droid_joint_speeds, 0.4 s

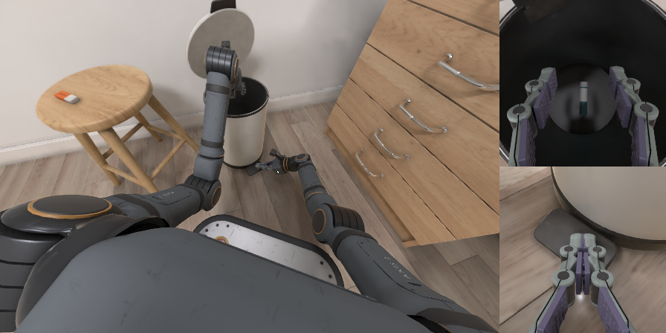R joints 38 -15 27 49 -62 78, 553 119 34, 5 81 -58, 100 -6 1, 0. L joints 32 -1 110 -13 -100 -165, 623 258 367, 64 20 -74, 35 -93 5, 55. Torso joints 14. Camera 116 22 734, 51 17 -85, 32 -95 0

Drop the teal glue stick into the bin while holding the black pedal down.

[0.00, 0.00, 0.00, 0.00, 0.00, 0.00, 1.00, -0.18, 0.81, 0.49, 0.59, -0.30, 0.55, 0.48, 0.000]
